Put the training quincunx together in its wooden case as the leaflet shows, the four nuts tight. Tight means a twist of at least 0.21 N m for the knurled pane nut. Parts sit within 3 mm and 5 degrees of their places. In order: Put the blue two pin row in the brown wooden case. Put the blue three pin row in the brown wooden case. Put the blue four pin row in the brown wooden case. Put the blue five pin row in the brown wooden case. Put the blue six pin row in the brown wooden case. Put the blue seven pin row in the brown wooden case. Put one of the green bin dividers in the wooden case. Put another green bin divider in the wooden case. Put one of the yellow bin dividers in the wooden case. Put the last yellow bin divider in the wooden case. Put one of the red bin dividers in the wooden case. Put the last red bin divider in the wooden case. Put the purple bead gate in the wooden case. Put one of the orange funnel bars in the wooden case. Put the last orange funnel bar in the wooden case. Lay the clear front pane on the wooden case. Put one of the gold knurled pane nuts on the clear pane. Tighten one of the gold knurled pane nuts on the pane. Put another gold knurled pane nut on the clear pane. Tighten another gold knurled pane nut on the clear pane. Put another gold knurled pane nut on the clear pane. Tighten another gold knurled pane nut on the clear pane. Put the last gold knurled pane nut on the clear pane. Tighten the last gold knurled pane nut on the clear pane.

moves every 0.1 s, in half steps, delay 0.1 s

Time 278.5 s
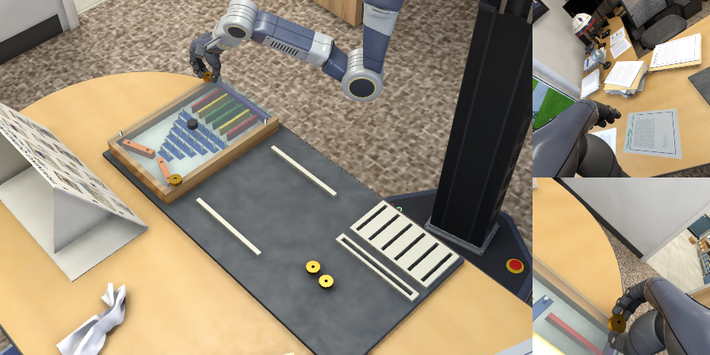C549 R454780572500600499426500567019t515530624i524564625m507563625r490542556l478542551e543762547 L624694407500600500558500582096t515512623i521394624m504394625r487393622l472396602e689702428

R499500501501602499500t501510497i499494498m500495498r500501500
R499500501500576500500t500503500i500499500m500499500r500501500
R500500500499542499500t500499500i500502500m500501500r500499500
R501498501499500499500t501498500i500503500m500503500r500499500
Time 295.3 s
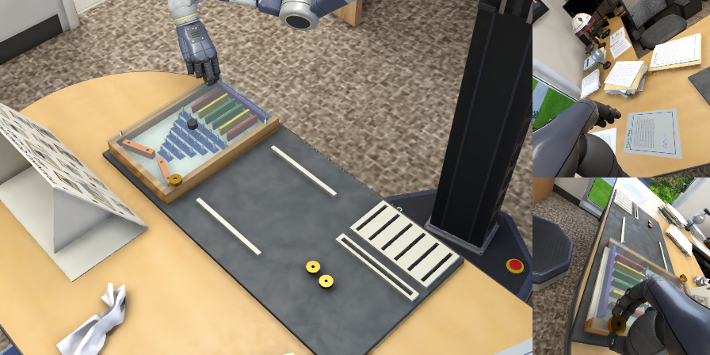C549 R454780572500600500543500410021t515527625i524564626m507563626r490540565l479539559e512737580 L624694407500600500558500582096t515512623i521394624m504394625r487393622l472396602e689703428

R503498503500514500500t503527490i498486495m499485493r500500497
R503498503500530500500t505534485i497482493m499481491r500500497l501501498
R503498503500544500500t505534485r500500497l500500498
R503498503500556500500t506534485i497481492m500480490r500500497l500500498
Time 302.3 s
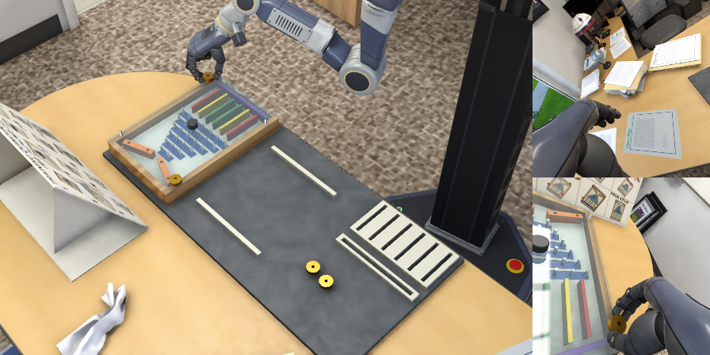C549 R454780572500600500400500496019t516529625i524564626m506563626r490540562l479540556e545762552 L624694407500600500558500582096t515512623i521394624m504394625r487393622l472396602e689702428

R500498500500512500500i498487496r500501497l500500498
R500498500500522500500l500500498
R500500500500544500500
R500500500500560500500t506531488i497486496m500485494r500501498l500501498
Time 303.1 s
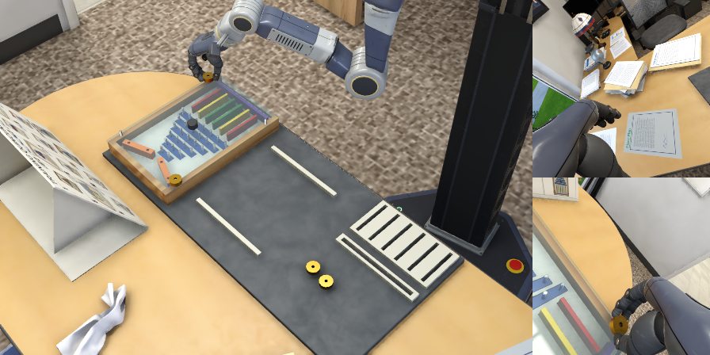C549 R454780571500600500413500550016t505531623i524560625m507564626r490542557l478541551e546762549 L624694407500600500558500582096t515512623i521394624m504394625r487393622l472396602e689702428

R501498504500542500500t522536484r499502499
R501498504500536500500t523537483i497488495m499478489
R503498506500528500500
R504498507499520499500
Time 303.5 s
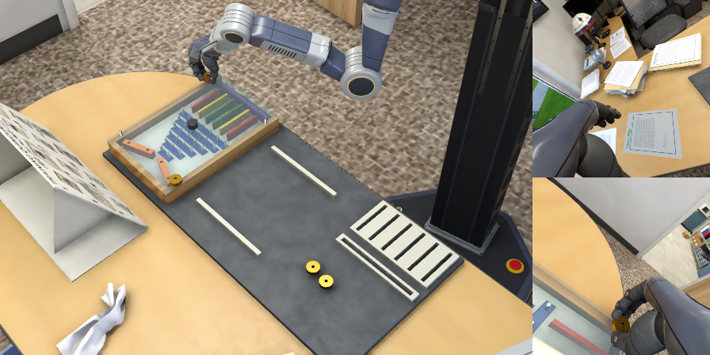C549 R453780570499600500432499573016t511531624i523558624m505566626r489543556l478542551e543762549 L624694407500600500558500582096t515512623i521394624m504394625r487393622l472396602e689702428

R504498507499512499500
hold
hold
R501498501500500500500
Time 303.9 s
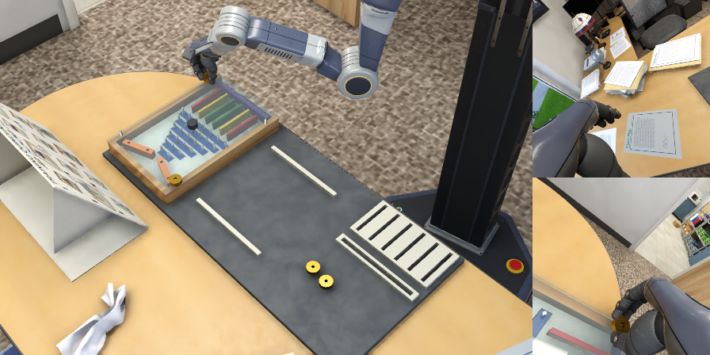C549 R453780570500600500438500579016t511531624i523558624m504566626r489543555l478542551e542761549 L624694407500600500558500582096t515512623i521394624m504394625r487393622l472396602e689702428

hold
Rt516537482m501476488
hold
R501500501500500500500
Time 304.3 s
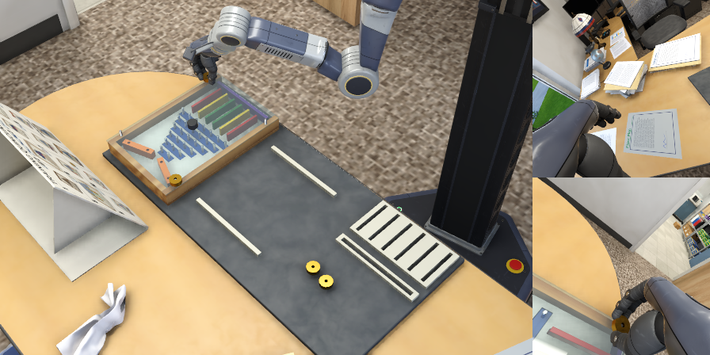C549 R453780570500600500437500578016t512531624i523558624m508566626r489543555l478542551e542761549 L624694407500600500558500582096t515512623i521394624m504394625r487393622l472396602e689702428

hold
Rt515537482m495475487
hold
Rt513530487i498491496m496479490
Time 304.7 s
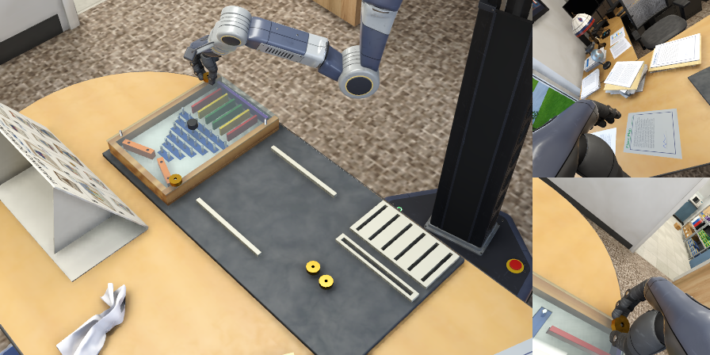C549 R453780570500600500437499577016t513531624i523559624m508566626r489543555l478542551e542761549 L624694407500600500558500582096t515512623i521394624m504394625r487393622l472396602e689702428

R504500504499506499500t499508497i500498499m500492497
R507496502499510499500t490479508i501504502m504508503
R508496500500510500500t489478507i501505502m504510503
R507500499500506500500t489478506i501505501m503510502
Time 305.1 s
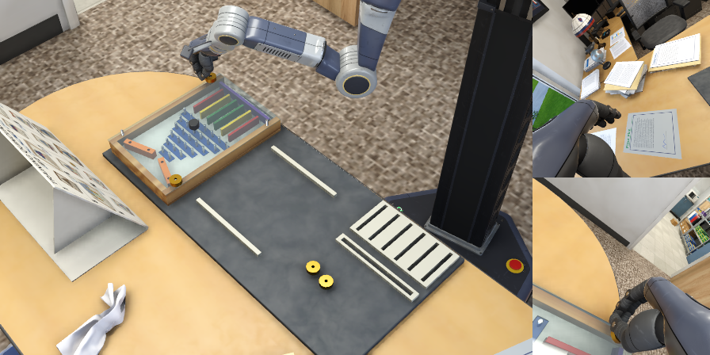C549 R453780571499600500440500580000t525549618i522558624m507560624r489543555l478542551e541761549 L624694407500600500558500582096t515512623i521394624m504394625r487393622l472396602e689702428

R509504497500504497500t489478505i501505500m502507500
R511504497t488470504i501508500m499506499r500499502l500499501
Rt488467504i500508500m498502499r500498506l501498505
Rt486464504m497500500r500498504l500499504
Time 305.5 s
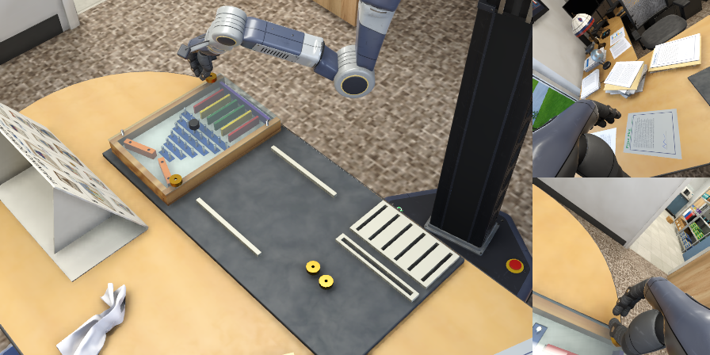C549 R452779571498600501443499582014t522540620i524566625m509572626r490543557l478541551e540761549 L624694407500600500558500582096t515512623i521394624m504394625r487393622l472396602e689703428

Rt487474501m498499500r500498506l501499506
Rt500500501r500499505
R507500502499496499500t505511501i500501501r500499505l501499504
R516500502499490499500t506513501r500500502
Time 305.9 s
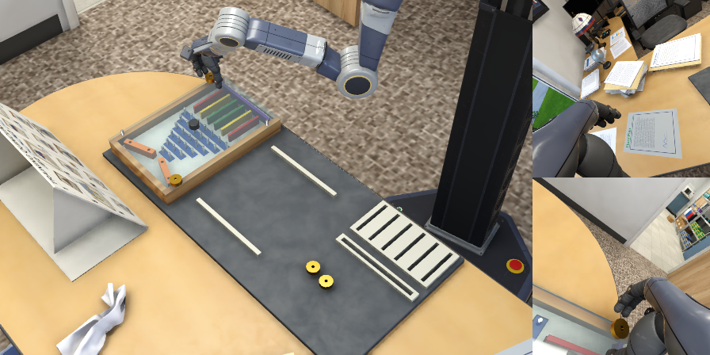C549 R454780571500600500443500582045t510511625i523570625m507572625r490540564l479539558e541761549 L625694407500600500558500582096t515512623i521394624m504394625r487393622l472396602e689703428

R513498502500480500500t503508499r500500501
R506500500500464500500t501504499
R501500501499438501500
R501500501499414501500
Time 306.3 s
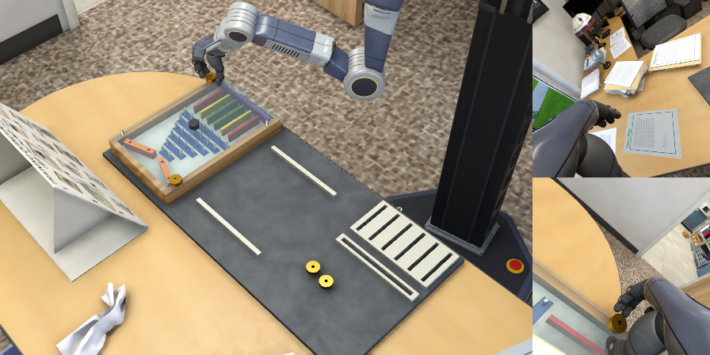C549 R456780571501600500425501567034t515522624i523571626m507572625r490540566l479539559e545762548 L624694407500600500558500582096t515512623i521394624m504394625r487393622l472396602e689702428

R500500503500402500500
R500500503500400500500
R500498503499400501500
R500498503499400501500t500502500i500495500m500496500
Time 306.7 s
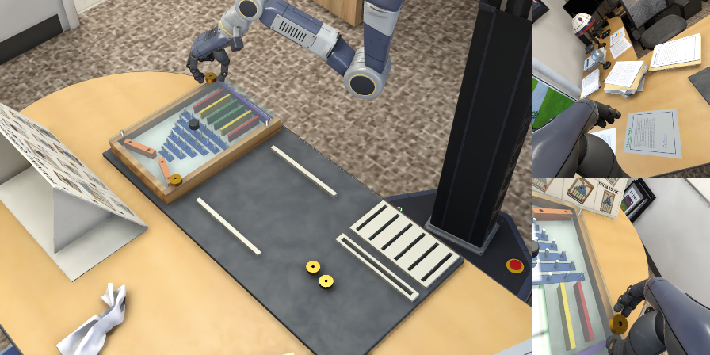C549 R456780571501600500400501499034t515523624i523571626m507572625r490540566l479539559e547762549 L624694407500600500558500582096t515512623i521394624m504394625r487393622l472396602e689702428

R500500503499400501500t500504500i500494500m500495500e448484550
R501500501499402501500i500493499m500495500
R503498503500422500500t500504500i500493499m500495500
R501498501499448499500t500503500i500494500m500495500
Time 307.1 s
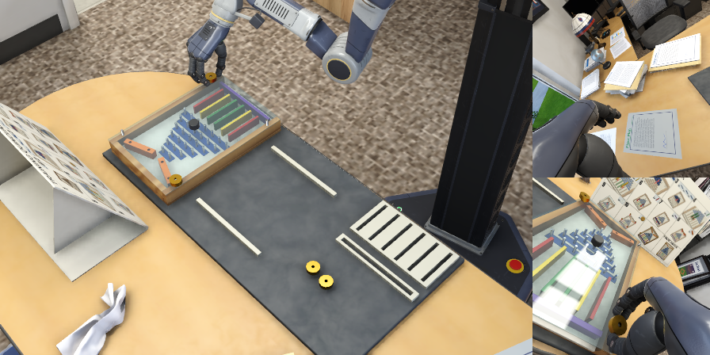C549 R456780571499600500426500432025t515526624i523565625m507566625r490540566l479539559e536759559 L624694407500600500558500582096t515512623i521394624m504394625r487393622l472396602e689703428

R501500501499474499500t500504500i500501500m500499500
R503500503500492500500t500504499i500499499m499498499
Rt500511497i499495498m499495497r500501498l500501498
Rt500513496i499492498m499492497r500500497l501500497
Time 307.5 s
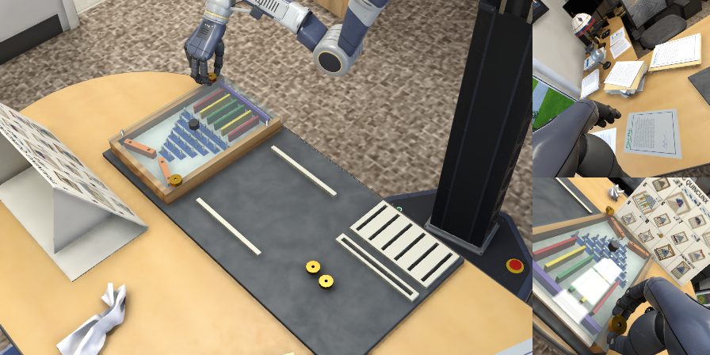C549 R456780571500600500439500420021t516528624i524564625m506565626r490540566l479539559e531756563 L624694407500600500558500582096t515512623i521394624m504394625r487393622l472396602e689703428

Rt500509498i499494499m500493498l501500497
Rt500509498m500493498r500500497l501501498
Ri499494498r500500497l501500498
Rt500510497l500500498
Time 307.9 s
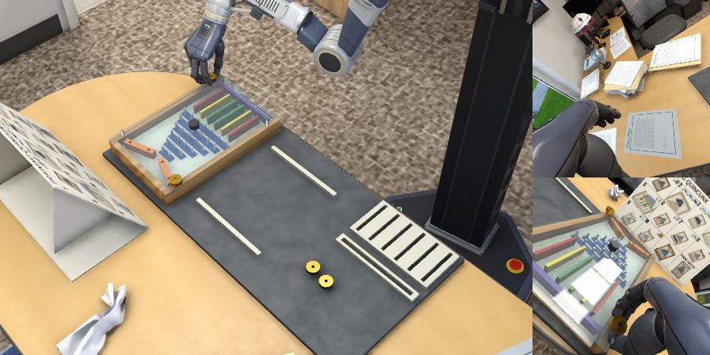C549 R456780571500600500439500421020t515529624i524562625m506565626r490540562l479540556e532756563 L624694407500600500558500582096t515512623i521394624m504394625r487393622l472396602e689702428

R501498501500504500500t501516495i499492497m500490496r500500497l500500498
R500500503500510500500t502524492i498488496m500487495l500500498
R500500503500518500500t502525491m499486494r500501497l500501498
R501498501500524500500t502527489i498486495m499484493l500501498
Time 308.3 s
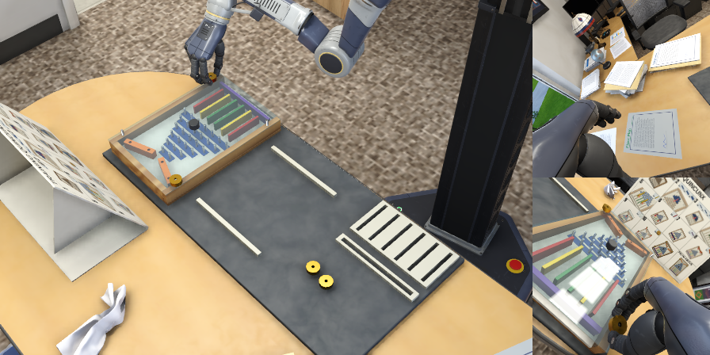C549 R456780571500600500435500424018t515529624i524561625m507564625r490540559l479540553e532757562 L624694407500600500558500582096t515512623i521394624m504394625r487393622l472396602e689702428

R501498501500530500500t504531487i498485494m499482492
R500500503500536500500t506534485i497484494m499481491r500501499l500501499
R501498501500538500500m498480491
R501498501500536500500r500501499
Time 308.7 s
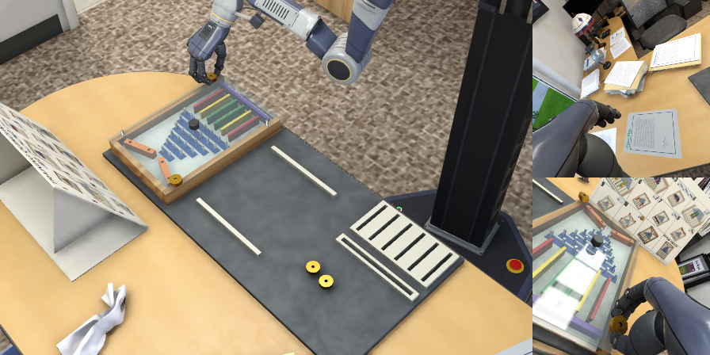C549 R456780571500600500419500442017t511530623i524560625m506565626r490541557l478541551e536759558 L624694407500600500558500582096t515512623i521394624m504394625r487393622l472396602e689702428

R499498501500532500500t511533486r500501499
R497498503501528501500
R498498504501522501500
R498498504500518500500t516534485m501480490
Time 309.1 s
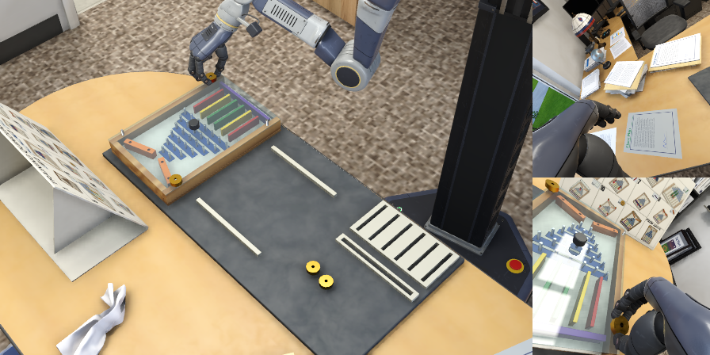C549 R456780570500600500409500459016t507530623i524558624m504564625r490542556l478542551e541761554 L624694407500600500558500582096t515512623i521394624m504394625r487393622l472396602e689702428

R498498504500514500500
Rt518534485r499501500
hold
Rt520534485m498479490
hold
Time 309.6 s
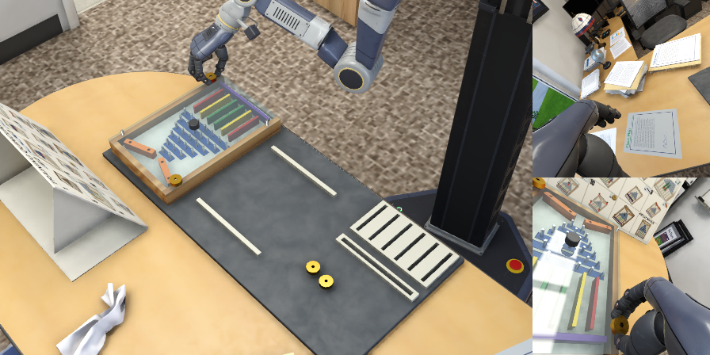C549 R456780570500600500406500467016t506531623i524558624m507565626r489543556l478542551e542761553 L624694407500600500558500582096t515512623i521394624m504394625r487393622l472396602e689702428

Rt512520494i498492497m499488495
R498498504500506500500t501502500i500499500m501499500
R498498504500508500500t500499500i500501500m501501500
R498498504500508500500t500498500i499503500m501502500
Rt501497500i500504500m500503500
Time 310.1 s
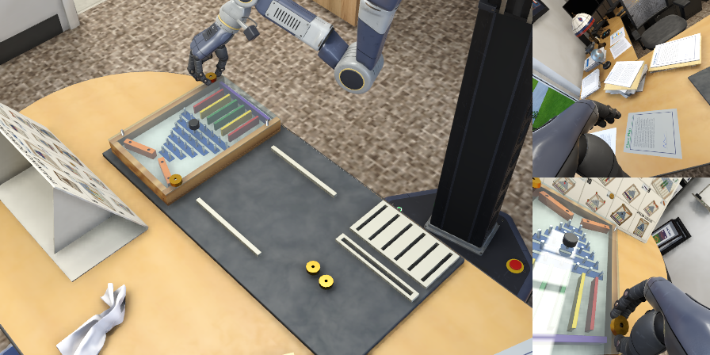C549 R456780570500600500405500470019t505529623i525559625m507567626r489543556l478542551e543761553 L624694407500600500558500582096t515512623i521394624m504394625r487393622l472396602e689702428

R501500504t503493500i500508500m500506499r500499502l500500501
Rt506493500i500510500m499505499r500498503
Rt507496501i499509501m499502500r501497504l501498505
R500500500t506499501i499504500m499500500r500499506l501499503
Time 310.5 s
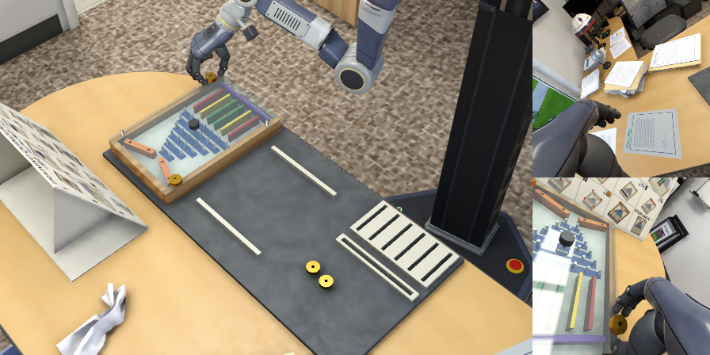C549 R456780571500600500404500472034t509522623i525569625m507572625r490541558l478541552e543761553 L624694407500600500558500582096t515512623i521394624m504394625r487393622l472396602e689702428

R500496500r500500504l501498504
R500486500t502501501r500500504l501498503
R504476496t501500500i500501500m500501500
R509466486r500500502l500500502
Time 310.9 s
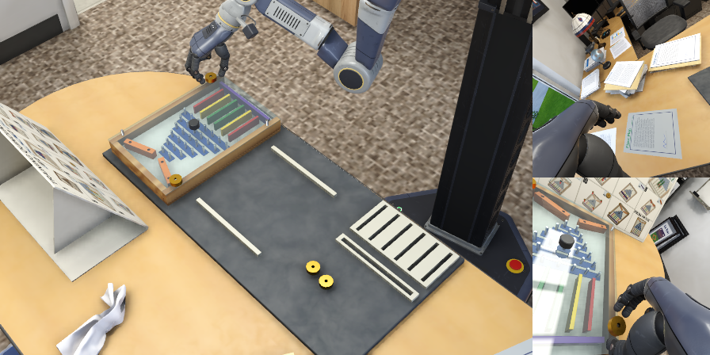C549 R456779571500600500404500472035t514522624i524571625m506572625r490540564l479539557e542761553 L624694407500600500558500582096t515512623i521394624m504394625r487393622l472396602e689703428

R515466469500498500500t501499500
R522476448500496500500r500500501
R532490426500494500500l500500501
R539496408500490500500
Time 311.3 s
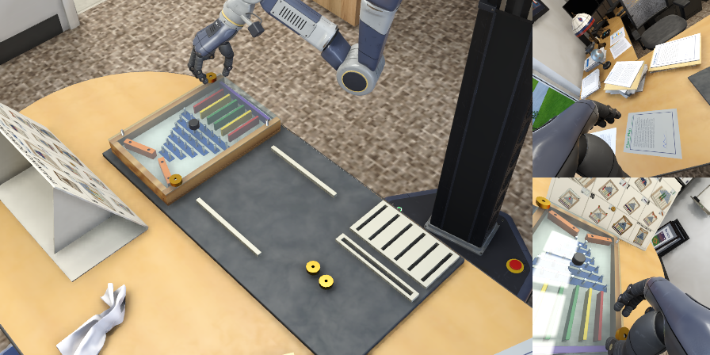C549 R460772561500600500405500470036t515521624i524572625m506573625r490540566l479539559e543761551 L624694407500600500558500582096t515512623i521394624m504394625r487393622l472396602e689702428

R545498396500488500500
R548500394499486499500
R548500394499484499500
R545500394500482500500
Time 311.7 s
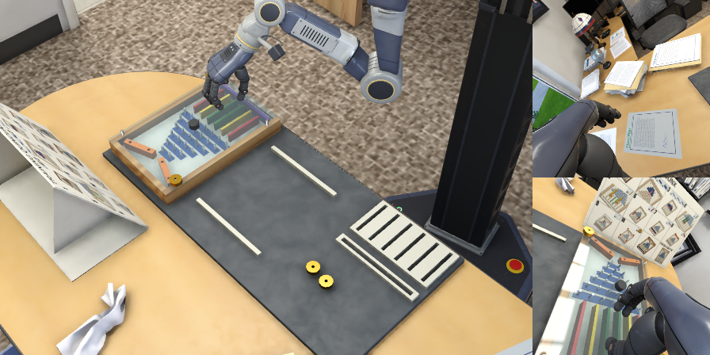C549 R469772541500600500407500462036t515521624i524572625m506573625r490540566l478539560e555763546 L624694407500600500558500582096t515512623i521394624m504394625r487393622l472396602e689702428

R545500394500480500500
R546500392499480499500
R546500392497478500500
R545500394497478500500
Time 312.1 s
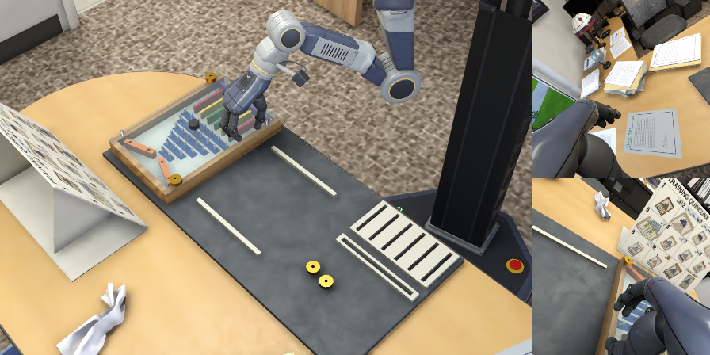C549 R480772513500600501415500447036t515521624i524572625m506573625r490540566l478539560e562762545 L624694407500600500558500582096t515512623i521394624m504394625r487393622l472396602e689702428

R546498395500478500500
R546498395500476500500
R545500394499476499500
R545500394499478499500
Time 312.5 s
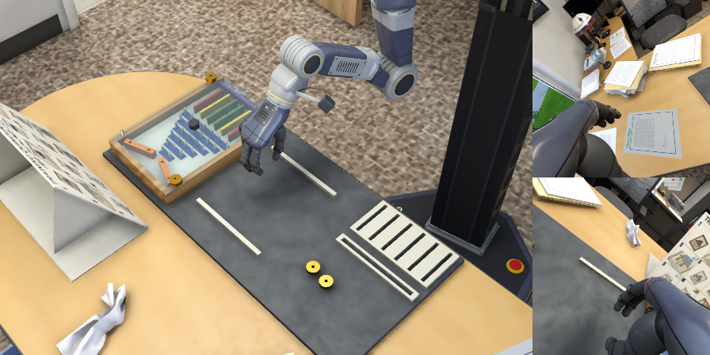C549 R491771489500600501426500433036t515521624i524572625m506573625r490540566l478539560e560762548 L624694407500600500558500582096t515512623i521394624m504394625r487393622l472396602e689702428

R545500394497478500500e434498497
R545500394499478501500e422494488
R545500396500480500500
R546500395499480499500
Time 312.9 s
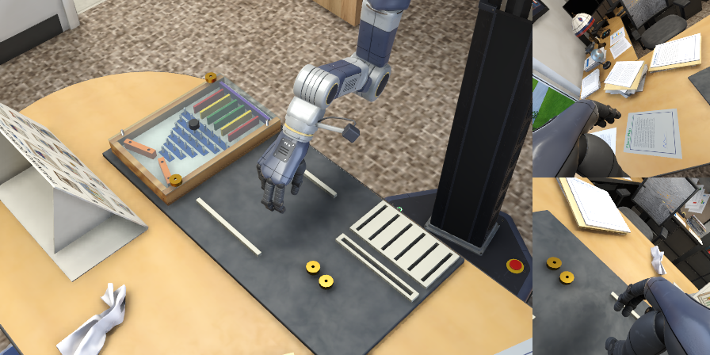C549 R501772465500600501438500421036t515521624i524572625m506573625r490540566l478539560e546762546 L624694407500600500558500582096t515512623i521394624m504394625r487393622l472396602e689703428

R542504402497482500500
R536510416497484500500
R528518437497486500500
R517526459499488499500
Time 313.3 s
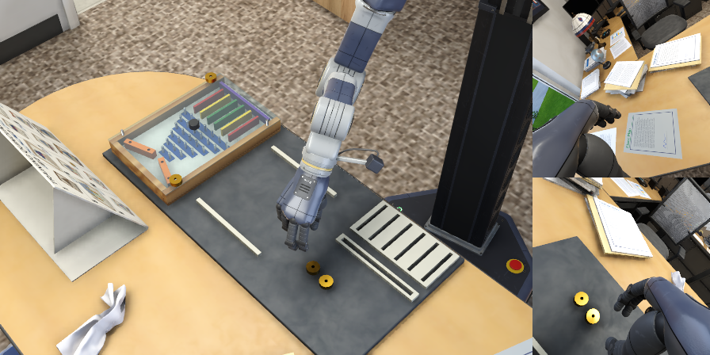C549 R510774444499600501449500414036t515521624i524572625m506573625r490540566l478539560e531758537 L624694407500600500558500582096t515512623i521394624m504394625r487393622l472396602e689702428

R509528478499490499500
R503522492497492500500
R501516499
R500508503
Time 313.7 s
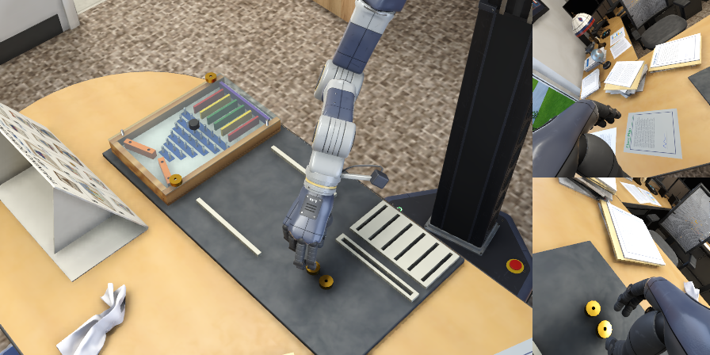C549 R512779439500600500455500411036t515521624i524572625m506573625r490540566l478539560e530757535 L624694407500600500558500582096t515512623i521394624m504394625r487393622l472396602e689702428

R500504503
hold
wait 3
R500498503500498500500
R498498504
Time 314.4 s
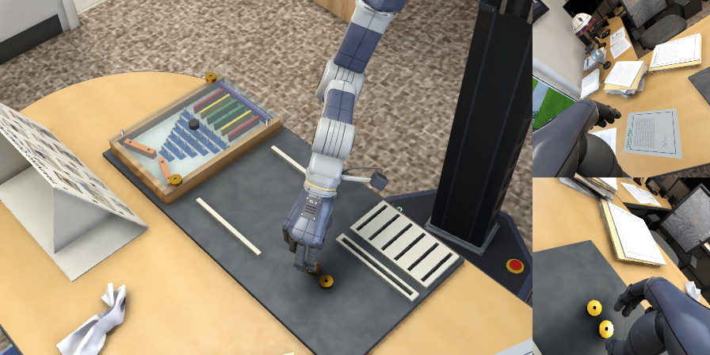C549 R512780439500600500455500411036t515521624i524572625m506573625r490540566l478539560e530758535 L624694407500600500558500582096t515512623i521394624m504394625r487393622l472396602e689702428

R498498504
hold
hold
R500508503
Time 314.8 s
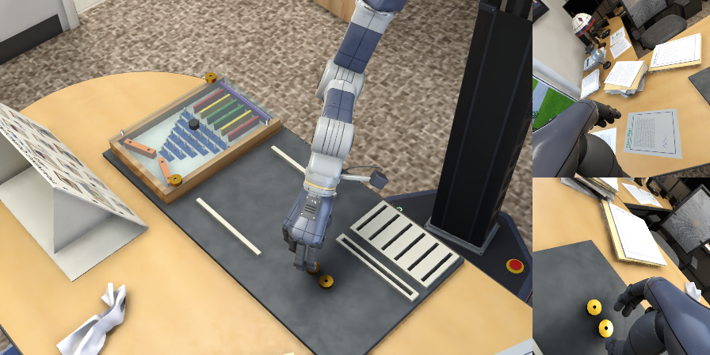C549 R512780439500600500456500410036t515521624i524572625m506573625r490540566l478539560e530758535 L624694407500600500558500582096t515512623i521394624m504394625r487393622l472396602e689702428

R500516503
R499524501
R499530501
R500530503
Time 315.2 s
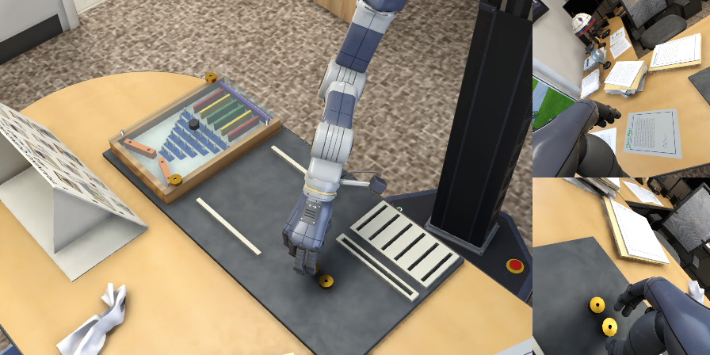C549 R512784439500600500456500410036t515521624i524572625m506573625r490540566l478539560e532758536 L624694407500600500558500582096t515512623i521394624m504394625r487393622l472396602e689702428

R500526503t500505500i500497501m500496500
R499520501m500495500
R500512503t500505500i500495500m500495500
R500504503t500505500i500493500m500495500
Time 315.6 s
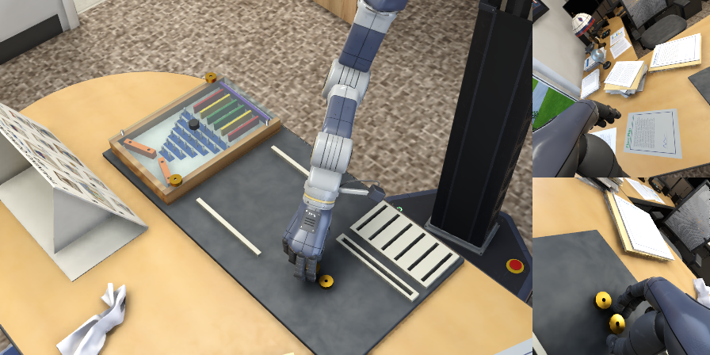C549 R512790439500600500456500410029t515525624i524570626m506569625r490540566l478539560e534759538 L624694407500600500558500582096t515512623i521394624m504394625r487393622l472396602e689702428

Rt500504500i500494500m500495500
Rt500504500i500494500m500495500
Rt500503499i499497499m500499499
Rt501510497i499495498m500497498r500500498l501501499
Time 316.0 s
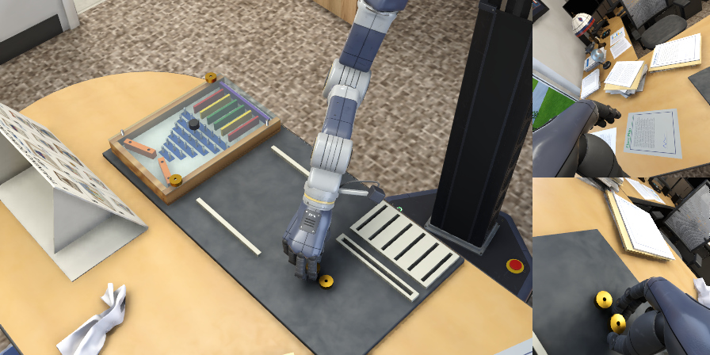C549 R512790439500600500456500410022t515527625i525564626m506565626r490540566l478539560e534759538 L624694407500600500558500582096t515512623i521394624m504394625r487393622l472396602e689702428

Rt501516495i498493497m500494497r500500497l501500497
Rt502518494i499492497m500492497l501500497
R501488501t502517495i499491497r500500497l501500497
R501476501r500500497l501500497
